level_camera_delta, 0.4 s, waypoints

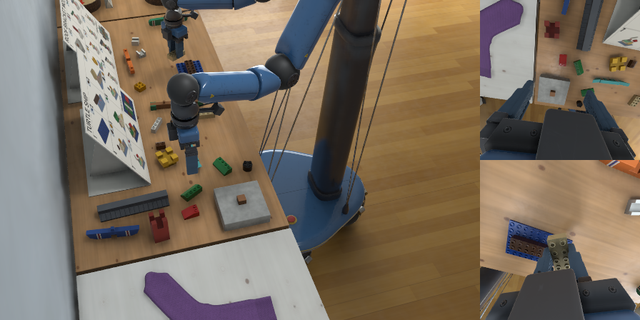R -222 1172 1665, 0 100 1, -73 -1 69, 30. L -118 996 952, 0 100 0, -26 0 96, 94. Base. Camera 1258, 1 73 69, 100 -2 0

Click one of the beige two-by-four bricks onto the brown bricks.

R554508450499550499471 L500500500 B500500500
